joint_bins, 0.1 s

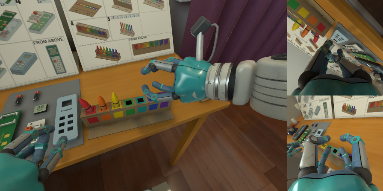R joints 21 54 -70 134 -28 -48 -130, 361 -123 126, 76 52 -38, -6 -54 -84, 36, tips 0 -25 123, 25 0 123, 0 25 123, -26 0 124. L joints 15 36 -79 132 -33 -81 74, 303 108 74, 81 -20 -56, -54 13 -83, 0, tips 0 -22 111, 18 0 130, 0 -25 130, -17 0 131. Torso joints 500. Base. Head -20 47. Camera 151 -27 314, 64 -23 -73, -34 -94 0

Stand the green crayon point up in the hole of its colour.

132 128 137 130 157 109 139 74 128 128 128 128 128 128 128 128 128 128 128 128 128 128 128 128 128 128 128 0 128 128 128 128 128 128 128 128 128 128 128 128 128 128 128 128 128 128
